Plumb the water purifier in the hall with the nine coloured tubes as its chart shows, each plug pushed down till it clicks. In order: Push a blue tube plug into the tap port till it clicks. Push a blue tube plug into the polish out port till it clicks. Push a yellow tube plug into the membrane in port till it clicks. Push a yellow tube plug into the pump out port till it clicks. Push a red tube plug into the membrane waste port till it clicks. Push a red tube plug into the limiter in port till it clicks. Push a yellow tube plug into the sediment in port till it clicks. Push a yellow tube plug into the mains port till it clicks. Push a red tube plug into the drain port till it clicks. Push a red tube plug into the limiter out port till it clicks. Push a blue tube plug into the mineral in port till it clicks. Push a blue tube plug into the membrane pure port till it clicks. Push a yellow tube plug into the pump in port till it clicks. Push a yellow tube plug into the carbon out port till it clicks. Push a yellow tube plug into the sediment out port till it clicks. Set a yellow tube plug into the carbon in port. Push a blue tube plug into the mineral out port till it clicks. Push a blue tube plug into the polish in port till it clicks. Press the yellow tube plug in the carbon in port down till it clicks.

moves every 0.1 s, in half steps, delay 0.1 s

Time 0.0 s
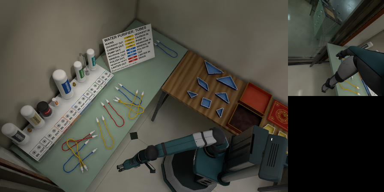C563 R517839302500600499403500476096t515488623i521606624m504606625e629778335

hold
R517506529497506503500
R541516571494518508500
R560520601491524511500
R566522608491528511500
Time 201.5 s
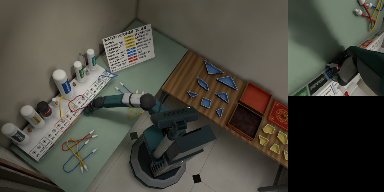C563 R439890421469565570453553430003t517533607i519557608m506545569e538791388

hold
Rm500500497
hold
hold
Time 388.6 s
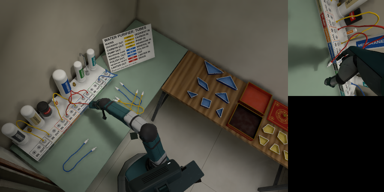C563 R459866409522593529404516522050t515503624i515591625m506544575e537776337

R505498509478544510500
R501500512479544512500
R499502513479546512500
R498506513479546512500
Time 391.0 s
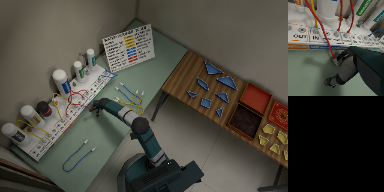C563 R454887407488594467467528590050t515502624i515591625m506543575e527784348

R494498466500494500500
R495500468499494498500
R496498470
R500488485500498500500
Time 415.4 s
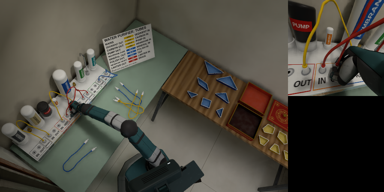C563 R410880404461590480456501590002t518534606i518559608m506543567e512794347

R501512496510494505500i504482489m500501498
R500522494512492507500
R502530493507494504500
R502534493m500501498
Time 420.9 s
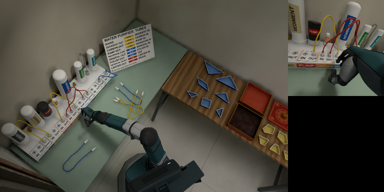C563 R437866386460590485451492587015t517526606i517568607m507544574e537774330

R502508435507474479500
R502510433507472481500
R502514435506474484500
R501520439506476484500
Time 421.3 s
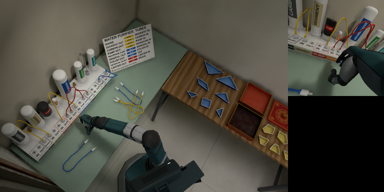C563 R439868371477596483433497574015t517526606i517568607m507544574e539773326

R502528441504476486500
R504538441504476486500
R505546445504476486500
R504552447505478488500
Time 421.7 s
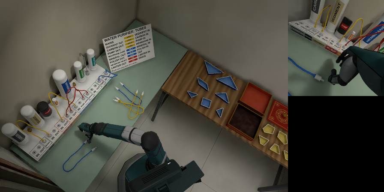C563 R441876359490598484421502561015t517526606i517568607m507544574e537773324

R502544458504484491500
R502522479501492496500
hold
R499498498
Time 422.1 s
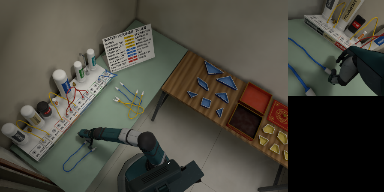C563 R441882354495599485416504555015t517526606i517568607m507544574e535774324

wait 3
R500500500
hold
hold
R500508500t500502500i500499500
R499514498t500504499i501497499m500500498
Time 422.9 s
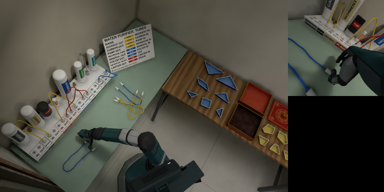C563 R441882354495599485416504555015t517526606i517568607m507544574e535774324

R501518498502498499500t500501500i500499500m499500500
R501518498t500503499i500497499m500500499
R501518498t500499501i500501501m500500501
R499516498501500502500t500499500
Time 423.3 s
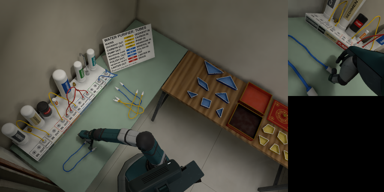C563 R441886353495599485416504554011t517529606i518565607m506544573e532775325

R499516498
R499516498500498500500t500499500
R499516498
R499516498
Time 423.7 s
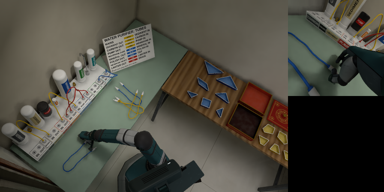C563 R441889353495599486415504553013t517528606i518567608m506544574e530776325

R499516498
R499516498
R501516498
R501514498
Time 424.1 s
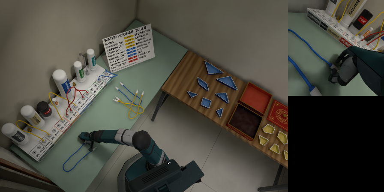C563 R441893352495599486415504553013t517528606i518567608m506544574e528777326

R499514498500498500500
R499514498
R499508498
hold
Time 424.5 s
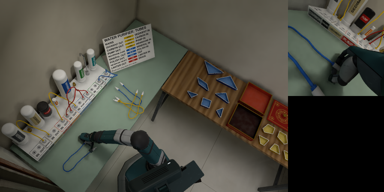C563 R441896352495599486415504553013t517528606i518567608m506544574e526778327

R500500500
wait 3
Rt500505500i500495500
hold
Ri500495500
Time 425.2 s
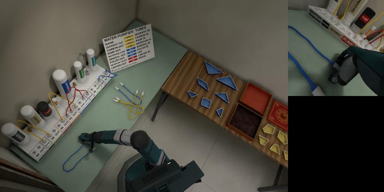C563 R441896352495599486415504553010t517530606i518565608m506544574e526778327

Ri500495500
Rt500501500i500495500
Rt500498500i501495500
Rt501501498i501497498
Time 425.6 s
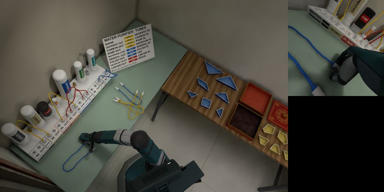C563 R441896352495599486415504553005t517532607i518559608m506544574e526778327

Rt501508496i502492495m500500497
Rt502515492i503488491
R500500500t501515493i502487492m500500497
Rt502516492i502485492m500500497
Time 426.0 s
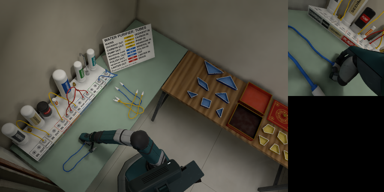C563 R441896352495599486415504553002t518534605i520557607m506544571e526778327

Rt502515493m500500497
Rm500500497
Rm500500497
hold
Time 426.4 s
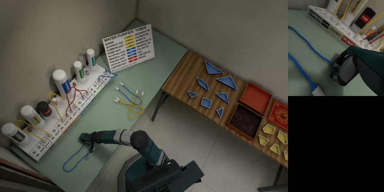C563 R441896352495599486415504553001t517535605i519558608m506544568e526778327

Rm500500497
hold
Rm500500497
hold
hold
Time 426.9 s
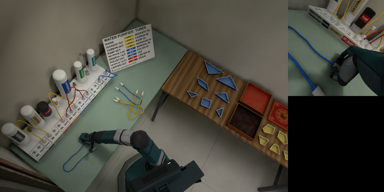C563 R441896352495599486415504553001t517535605i519558608m506544564e526778327

R503500503512486499500t503515492m500501499
R505498509521470494500
R505498511524464491500
R503498512524464491500
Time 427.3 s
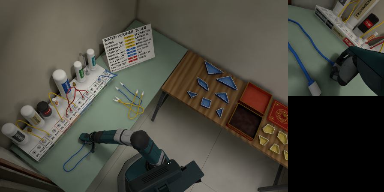C563 R442896354501600498407501537002t518534605i519558608m506545563e526778327

R503498512525464493500
R503500512527464494500
R503500512528464496500
R501500512529466498500
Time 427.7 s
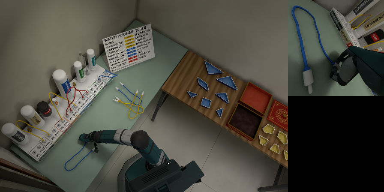C563 R443895357503599515401501515002t518534605i519558608m506545563e526778327

R501500512529466500500
R501502512531466499500
R499502513532466503500
R499502513535468505500
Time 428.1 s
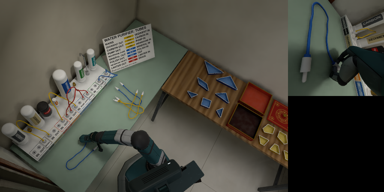C563 R442895360497593537401501490002t519535605i519558608m506545563e527778327

R499504513538468508500
R499504513539470512500
R497504511542472515500
R497506511542474515500
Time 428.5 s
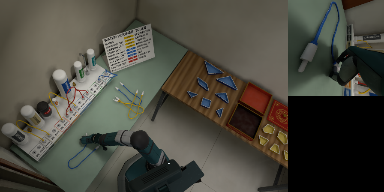C563 R441894363480579558405500467002t519535605i518558608m506545563e526778327

R498506509528484511500
hold
hold
hold
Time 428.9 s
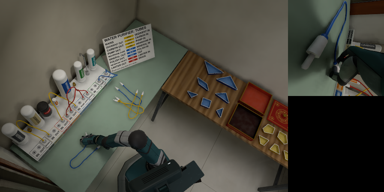C563 R441894364469567568409501458002t519535605i518558607m506545563e523780328

R501504502
Rt500514493i503484490
hold
hold
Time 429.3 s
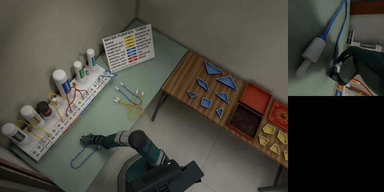C563 R441894364469567568409501458002t519535605i519558607m506545563e523780328

hold
hold
hold
hold
